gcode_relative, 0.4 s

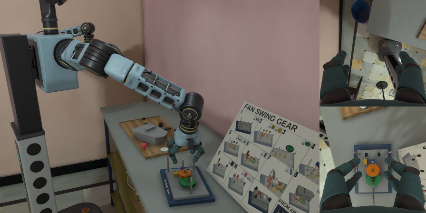R 288 -629 108, 17 33 -93, 89 -46 0, 52, tips 19 -35 131, 19 34 131, -19 34 131, -19 -34 131. L 342 333 298, 0 0 -100, 0 -100 0, 112, tips 19 66 131, 19 -66 131, -19 -66 131, -19 66 131. Base. Camera -240 -1246 555, 54 78 -31, 82 -57 -1

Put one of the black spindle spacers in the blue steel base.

T1 G91 G1 X25.9 Y37.9 Z7.5 A0.8 B-0.7 C-1.3 S25.8
T1 M100 (thumb) 0.0 13.4 0.1
T1 M100 (index) 0.0 -13.3 0.0
T1 M100 (middle) 0.0 -12.7 0.0
T1 M100 (ring) 0.0 12.7 -0.2
